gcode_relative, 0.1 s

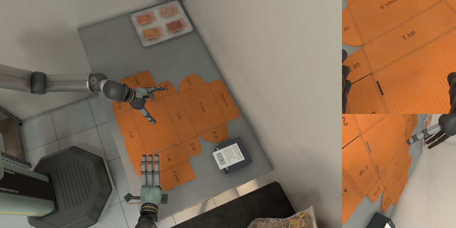R 558 -246 911, 43 79 -43, 5 46 89, 126, tips 0 -102 125, 23 102 129, 0 102 129, -23 102 129. L 666 37 860, 61 -16 -77, -50 -83 -23, 126, tips 0 76 145, 23 -74 147, 0 -74 147, -23 -74 147. Base. Camera 546 -430 1929, 14 35 -93, 92 -39 0

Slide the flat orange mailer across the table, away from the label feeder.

T2 G91 G1 X-3.6 Y4.0 Z-6.5 A-1.3 B1.8 C2.9 S126.1
